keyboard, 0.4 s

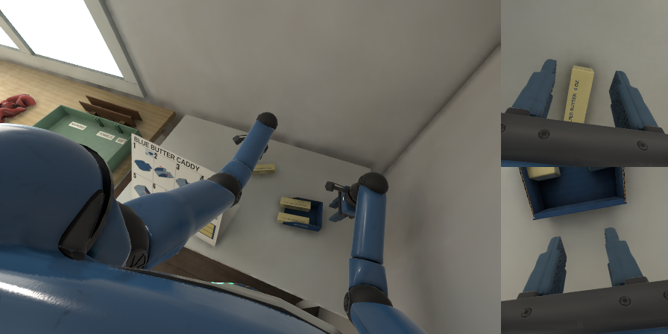R 312 781 338, -20 98 4, 21 0 98, 44. L -7 769 571, -29 96 -3, -7 1 100, 60. Base. Camera 861, 0 82 57, 100 0 0

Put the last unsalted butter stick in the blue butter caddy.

L> d2 f45 w2
